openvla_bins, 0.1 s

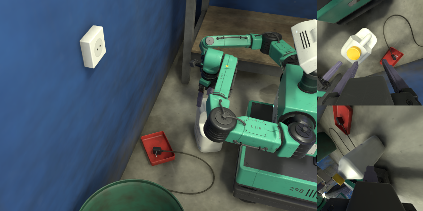R 252 -71 1599, 8 100 -1, 62 -4 78, 0. L 193 -29 1395, -4 64 77, -60 60 -53, 70. Camera 1250, 0 -72 -69

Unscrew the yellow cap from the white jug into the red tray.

130 128 128 124 130 128 0 135 124 130 124 149 149 223
